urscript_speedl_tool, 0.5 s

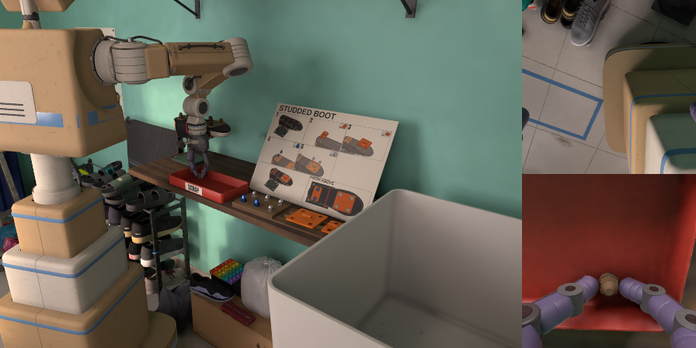R -212 496 1329, 0 100 1, -76 0 65, 16, tips 0 -17 146, 0 16 147. L -741 543 1419, 0 100 0, 97 0 -25, 126, tips 0 75 146, 0 -74 147. Base. Camera 1269, 0 35 94, 100 0 0

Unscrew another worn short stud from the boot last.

speedl(in_tool([-0.001, 0.001, -0.033, 0.00, 0.00, 0.04]), a=5) # right
rq_move(214) # right
set_thumb([0.000, 0.000, 0.000]) # right
set_index([0.000, 0.000, 0.000]) # right
speedl(in_tool([0.000, 0.000, 0.000, 0.00, 0.00, 0.00]), a=5) # left
rq_move(0) # left
set_thumb([0.000, 0.000, 0.000]) # left
set_index([0.000, 0.000, 0.000]) # left
set_base([0.000, 0.000, 0.000])
